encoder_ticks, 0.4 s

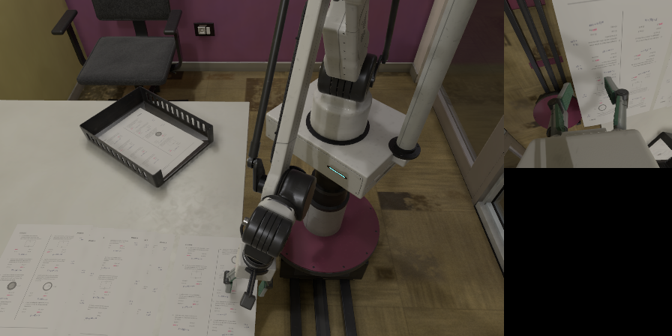R joints -21 34 150 -10 85 -22, 582 161 772, 14 -14 -98, 67 -72 20, 64. Torso joints 228. Base. Camera 826 453 1623, -45 -48 -75, -71 70 -2
1812,2432,3757,1930,3020,1798,64,228,0,0,2048

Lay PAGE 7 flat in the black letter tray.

1713,2473,3845,1700,2986,1916,83,228,0,0,2048
